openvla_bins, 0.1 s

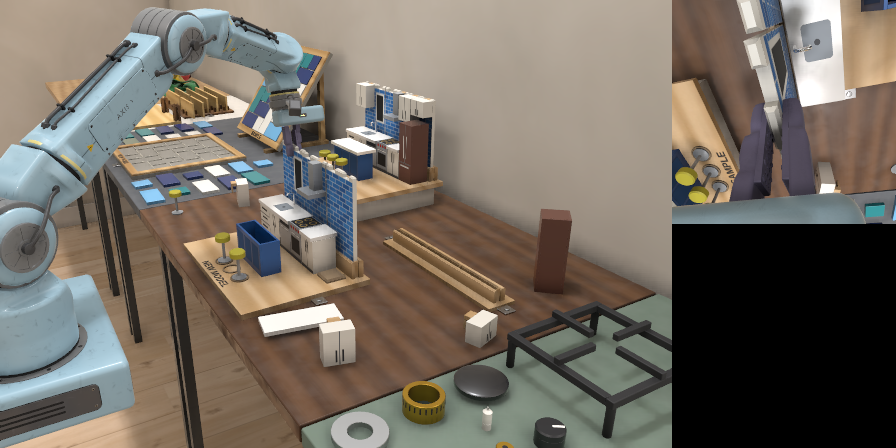R -92 -156 1352, 13 98 16, -88 19 -44, 8. Base. Camera 568, -2 -92 -38

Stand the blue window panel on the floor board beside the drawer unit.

128 128 128 128 128 128 80 128 128 128
